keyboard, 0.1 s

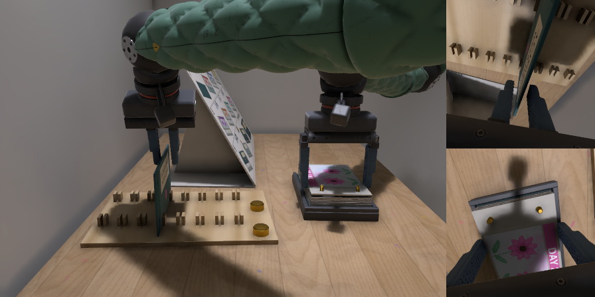R 197 242 665, 0 100 0, -100 0 5, 99. L -102 196 671, 0 94 35, -100 0 -1, 20. Base. Camera 1092, 0 26 96, 100 1 0

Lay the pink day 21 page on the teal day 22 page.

R> z11 L> x20
